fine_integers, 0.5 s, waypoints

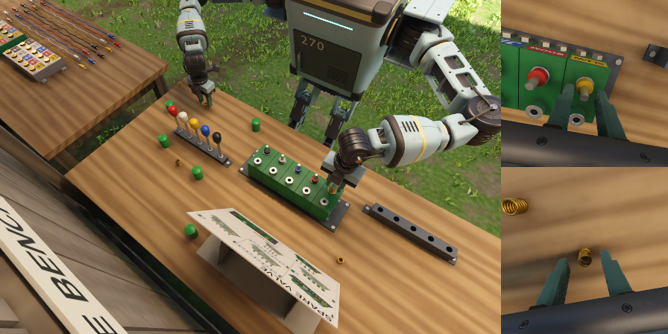R 379 -383 39, -1 0 -100, 1 100 0, 40. L 487 270 134, 0 0 -100, 1 100 0, 28. Base. Camera 953 307 904, -41 -33 -85, -58 81 -3
37939,-38326,3896,-222,-31314,-65,4043,48710,26997,13435,218,31375,-17,2813,0,0,0

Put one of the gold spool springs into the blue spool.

37982,-38215,1950,-218,-31331,-40,43,48917,31142,18902,329,31357,-96,2813,-15,13,1
